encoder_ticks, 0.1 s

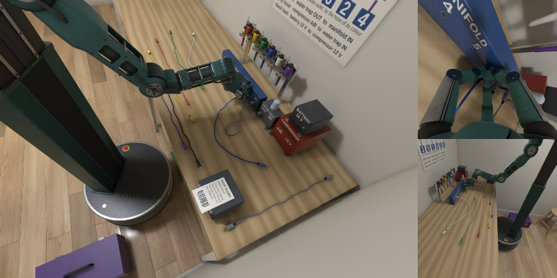R joints -23 27 72 30 -75 44, 615 273 814, 72 23 -65, 61 -65 45, 0, tips 0 -11 149, -1 -1 145, -10 6 151. Torso joints 644. Base. Camera 441 -419 1432, 3 55 -84, 99 9 9
1785,2354,2865,2386,1193,2545,0,0,-11,149,-1,-1,145,-10,6,151,644,0,0,2048

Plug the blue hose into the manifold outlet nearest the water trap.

1783,2375,2829,2389,1216,2533,42,0,21,126,-30,-17,113,28,-17,109,644,0,0,2048
